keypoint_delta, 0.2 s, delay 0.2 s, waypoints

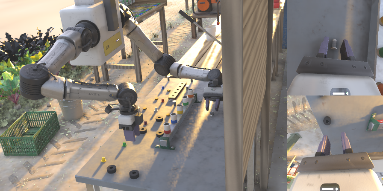R -122 673 1163, 0 100 0, 38 0 92, 33. L 250 793 1562, -28 62 -74, -94 0 35, 36. Camera 837, -5 40 91, 99 12 0

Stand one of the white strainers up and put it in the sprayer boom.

R500499500500501500499501501 L500520500499500500499500500
